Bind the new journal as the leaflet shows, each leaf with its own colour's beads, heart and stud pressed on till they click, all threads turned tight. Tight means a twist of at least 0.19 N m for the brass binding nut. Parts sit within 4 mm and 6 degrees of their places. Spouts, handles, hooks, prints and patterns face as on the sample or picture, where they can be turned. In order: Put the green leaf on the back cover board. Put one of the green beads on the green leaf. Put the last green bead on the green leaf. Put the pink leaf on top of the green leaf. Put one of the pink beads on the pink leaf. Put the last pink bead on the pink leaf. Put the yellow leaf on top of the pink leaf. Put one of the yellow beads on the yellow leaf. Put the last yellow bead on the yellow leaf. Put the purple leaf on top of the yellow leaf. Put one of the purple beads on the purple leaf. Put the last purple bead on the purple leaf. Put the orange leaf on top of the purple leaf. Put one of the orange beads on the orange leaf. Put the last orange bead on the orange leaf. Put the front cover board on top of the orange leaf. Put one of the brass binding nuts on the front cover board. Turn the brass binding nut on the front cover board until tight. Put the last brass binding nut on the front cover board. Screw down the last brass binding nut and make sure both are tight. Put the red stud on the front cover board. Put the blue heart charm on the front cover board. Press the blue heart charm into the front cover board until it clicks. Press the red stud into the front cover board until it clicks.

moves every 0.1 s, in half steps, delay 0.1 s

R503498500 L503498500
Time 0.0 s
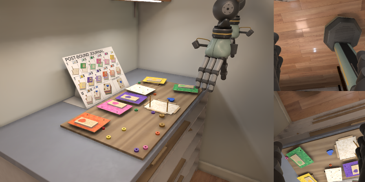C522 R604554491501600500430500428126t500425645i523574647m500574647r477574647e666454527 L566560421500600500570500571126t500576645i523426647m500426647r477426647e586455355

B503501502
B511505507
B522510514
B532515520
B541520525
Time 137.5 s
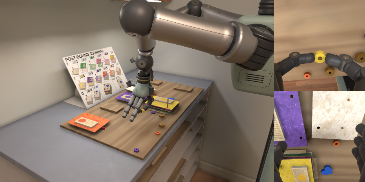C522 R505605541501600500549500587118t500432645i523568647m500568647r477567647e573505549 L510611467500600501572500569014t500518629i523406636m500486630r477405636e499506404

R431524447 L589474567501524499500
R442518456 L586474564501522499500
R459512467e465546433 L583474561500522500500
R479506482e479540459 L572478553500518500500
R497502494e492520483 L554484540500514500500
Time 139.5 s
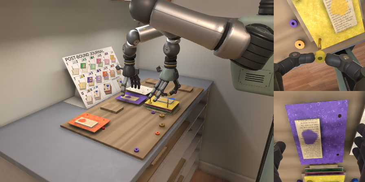C522 R489612528500600500549500587120t500431645i523568647m500568646r477568647e562517531 L538603488501600501588499548014t500518629i523406636m500486630r477405636e505502430

R500542500 L501518501
R501540501 L500514500e501504507
R504530501 L501514499
R504520499 L503514500
L503520500
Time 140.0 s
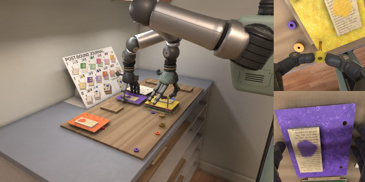C522 R488622529501600500549500587120t500431645i523568647m500568646r477568647e561524529 L538608489500600500588500548014t500518629i523406636m500486630r477405636e505504432

L503528500
R503498500 L501536499
L501540499
L503532500
L503522500
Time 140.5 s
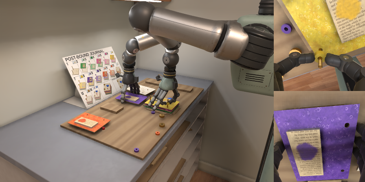C522 R488623529500600500549500587120t500431645i523568647m500568646r477568647e561524529 L538617488501600500588500548014t500518629i523406636m500486630r477405636e504510434

L504510499
hold
L503498500500502500500
hold
hold
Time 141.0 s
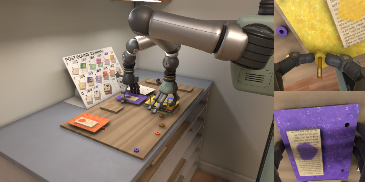C522 R488622529500600500549500587120t500431645i523568647m500568646r477568647e561524529 L538619489501600500588499547014t500518629i523406636m500486630r477405636e504511435

Rt500502500i500499500m500498500r500498500 Lm500502500
Rt500506500i500496500m500494500r500495500 Lt500499500i500499500m500501500
R507498499 Lt500501500m500500499
Ri500496500r500496500 L501496499m500499499
Rt500499501i500501500r500499500 L501486499t500502500i500500501
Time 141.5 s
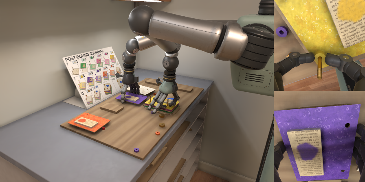C522 R489623528501600500549500587112t500434645i523565647m500564646r477564647e561524529 L538619489501600500588499547015t500518629i523406636m500485630r477405636e504511435

R503498500t500503502i500499500m500497501r500498501 L503474500i500500501m500498500
Rt500505502 L503456500t500503500i500501501m500497500
Rt500507501i500498500m500497501 L503444500t500502500i500499499r500499499
Rt500505501r500497500 L501446499i500495496r500496497
Rm500496501 L500458494i500495495m500498501r500495496
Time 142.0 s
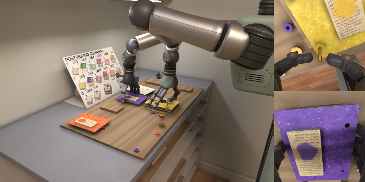C522 R489623529500600500549500587111t500435646i523564647m500563646r477564647e561524529 L538609489501600500588499547021t500521629i523406636m500482630r477405636e505504431

Ri500498501 L490472479500498500500i500496497r500493494
R504496499 L480484460500494500500i500496497r500496496
R504490499 L469498435500488500500i500496497r500496497e482496431
R504484499 L461508418500482500500i500496496r500496496e479504411
R504476499 L455514409500480500500i500496496r500496496e482512402
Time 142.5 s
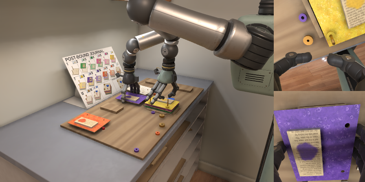C522 R489621529500600500549500587111t500434645i523564647m500563647r477563646e561523530 L531605475500600501584499555023t500521629i523401633m500481631r477401632e502502416

R504472499 L455516409500482500500r500496496
R504468501 L455516409500482500500r500497498
R504468501 L455518409500482500500r500498498
R504478501 L455518409499482501500r500497497
L455516409499482501500
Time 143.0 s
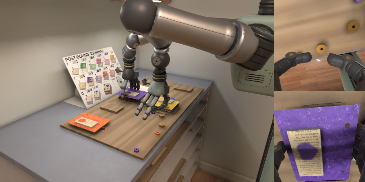C522 R488614528500600500549500587111t500434645i523564647m500563647r477563646e562518530 L520609453501600501574498567023t500521629i523398629m500481631r477399631e501508385

L455516409499482501500e524522397
L455518409499482501500e530526400
L455516409500482500500e539530403
R506498500 L455516409500482500500e544530408
L458516415499484501500
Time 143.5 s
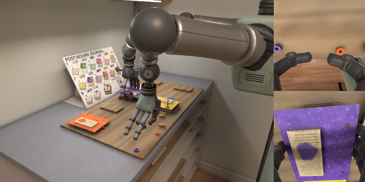C522 R488614528501600500549500587111t500434645i523564647m500563647r477563646e562518530 L506615425501600502560498580023t500522629i523398629m500481631r477397629e511516357

L461514421499484501500
L471510439499488501500
L482506459499492501500
L492502480
hold
